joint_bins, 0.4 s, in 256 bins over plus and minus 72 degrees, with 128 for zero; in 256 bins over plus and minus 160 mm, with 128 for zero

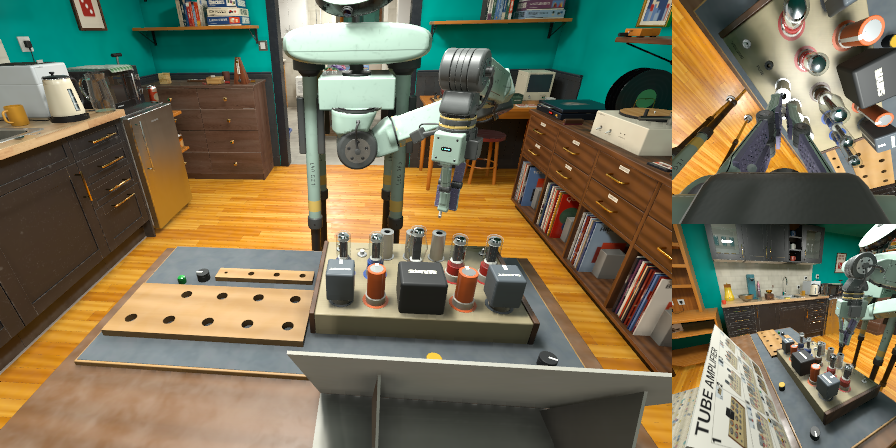R joints -93 107 64 119 61 103 89, 546 176 204, 0 0 -100, 85 -53 0, 5. Torso joints 611. Base. Camera 1203 -14 514, -88 -4 -48, -4 100 -2

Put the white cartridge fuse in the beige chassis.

120 126 140 126 136 121 143 1 128 128 128 128
